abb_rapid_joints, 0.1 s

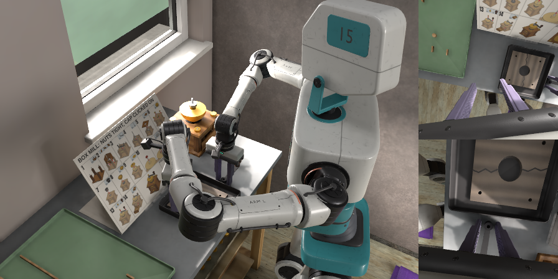R joints 79 41 -103 116 -107 76 6, 369 -151 14, 0 0 -100, 95 -31 0, 36. L joints 104 35 -98 102 -79 87 69, 450 139 197, 0 0 -100, 5 -100 0, 61. Torso joints 381. Base. Camera 140 1009 1215, 18 -74 -65, -97 -24 0
T_ROB_R: MoveAbsJ [78.9,40.7,-103.4,115.8,-107.0,75.7,6.2], vmax, fine, tool0;
T_ROB_R: g_MoveTo 35.8;
T_ROB_L: MoveAbsJ [103.6,35.3,-98.2,101.8,-79.1,87.5,68.5], vmax, fine, tool0;
T_ROB_L: g_MoveTo 60.8;
Set_torso [381.3];
Set_base [0.0,0.0,0.0];

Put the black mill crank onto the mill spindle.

T_ROB_R: MoveAbsJ [78.9,40.7,-103.4,115.8,-107.0,75.8,6.3], vmax, fine, tool0;
T_ROB_R: g_MoveTo 0.0;
